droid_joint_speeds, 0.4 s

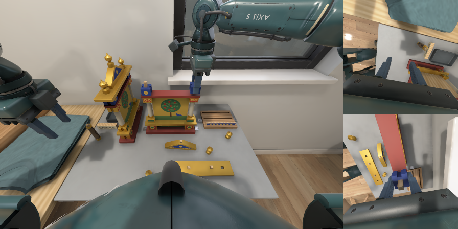R joints 115 24 -102 86 -67 90 -31, 484 -88 256, 0 1 -100, 100 0 0, 35. L joints 112 81 -91 128 -74 104 -41, 317 328 231, 0 0 -100, 100 1 0, 48. Torso joints 302. Base. Head 0 46. Camera 110 0 492, 70 0 -72, 0 -100 0

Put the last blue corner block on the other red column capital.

[-0.03, 0.01, -0.01, 0.03, -0.03, -0.04, 0.01, 0.77, 0.00, 0.00, 0.00, 0.00, 0.00, 0.00, 0.00, 0.56, 0.000, 0.000, 0.000, 0.000, 0.00, 0.00]
